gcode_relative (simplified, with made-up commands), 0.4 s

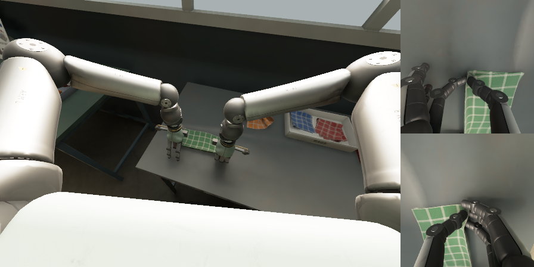R 402 -76 842, 1 0 -100, -98 22 -1, 0, tips 0 -8 144, 23 -2 144, 0 10 147, -23 1 145. L 453 141 841, 0 0 -100, 98 -22 0, 0, tips 0 8 145, 23 -78 145, 0 -8 147, -23 -78 145. Base. Head 5 56. Camera 126 7 1443, 55 5 -83, 9 -100 0

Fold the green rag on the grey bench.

T1 G91 G1 X-2.1 Y0.1 Z0.3 A0.0 B0.0 C0.0 S2.2
T1 M100 (thumb) 0.0 -14.8 3.1
T1 M100 (index) 0.0 14.8 2.1
T1 M100 (middle) 0.0 12.0 1.5
T1 M100 (ring) 0.0 13.9 1.5
T2 G91 G1 X-2.7 Y0.2 Z0.3 A0.0 B0.0 C0.0 S0.6
T2 M100 (thumb) 0.0 12.0 3.5
T2 M100 (index) 0.0 -11.5 -6.2
T2 M100 (middle) 0.0 -13.4 4.0
T2 M100 (ring) 0.0 -11.9 -5.9
